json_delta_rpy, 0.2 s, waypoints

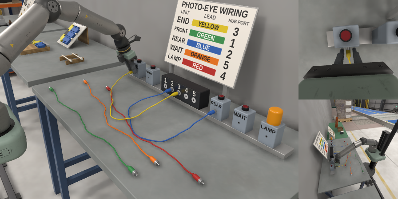R 752 194 64, 35 0 -94, 0 -100 0, 27. Base. Camera -7 -968 573, 54 72 -44, 80 -60 0

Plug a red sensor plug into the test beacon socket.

{"arm": {"position": {"x": -1.4, "y": -0.2, "z": 1.0}, "rotation": {"roll": 0.0, "pitch": 0.0, "yaw": -0.5}}, "base": {"forward": 0.0, "left": 0.1, "turn_left": 0.0}}
